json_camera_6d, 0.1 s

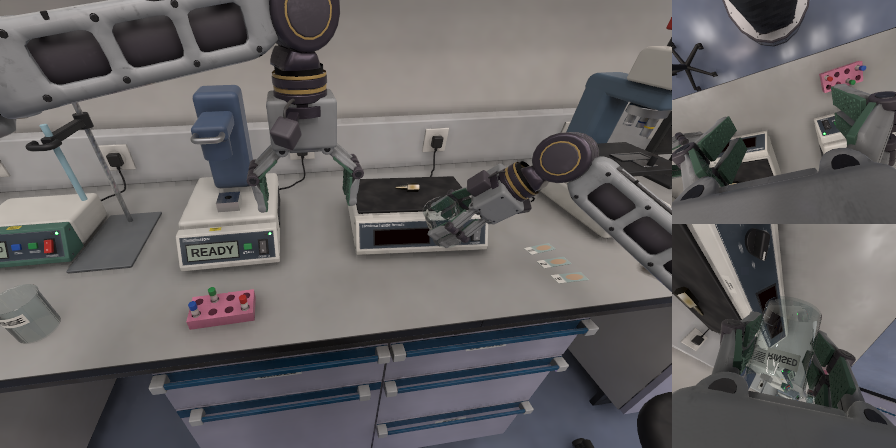R 220 -3 637, -55 43 72, -27 72 -64, 65. L -42 -35 459, 0 81 58, -99 8 -11, 112. Camera 507, 0 -81 -59
{"right": {"position": [0.220, -0.003, 0.637], "rotation": [0.792, 0.541, 0.283, -0.268, 0.724, -0.636], "gripper": 0.065}, "left": {"position": [-0.042, -0.035, 0.459], "rotation": [0.141, 0.578, -0.803, -0.990, 0.083, -0.114], "gripper": 0.112}}

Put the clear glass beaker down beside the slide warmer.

{"right": {"position": [0.214, 0.021, 0.634], "rotation": [0.685, 0.643, 0.342, -0.280, 0.666, -0.691], "gripper": 0.051}, "left": {"position": [-0.042, -0.035, 0.459], "rotation": [0.141, 0.579, -0.803, -0.990, 0.083, -0.114], "gripper": 0.112}}
